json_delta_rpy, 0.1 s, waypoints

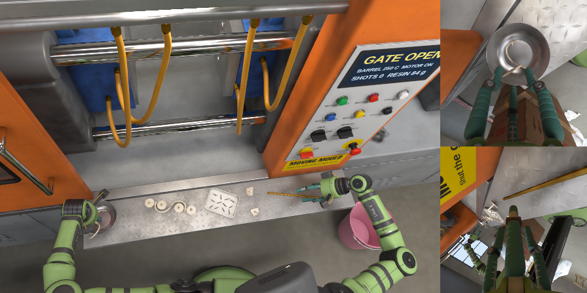R 483 -229 95, 5 68 -73, -7 -72 -69, 46. L 346 573 88, 14 6 -99, -12 -99 -8, 44. Camera 35 205 1332, 46 -7 -89, 2 -100 9

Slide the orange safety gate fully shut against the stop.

{"right": {"position": {"x": 0.4, "y": -0.5, "z": -0.5}, "rotation": {"roll": -0.2, "pitch": -0.2, "yaw": -0.2}}, "left": {"position": {"x": -20.9, "y": -8.0, "z": 63.5}, "rotation": {"roll": 0.1, "pitch": 0.2, "yaw": 0.3}, "grip": 0.50}}
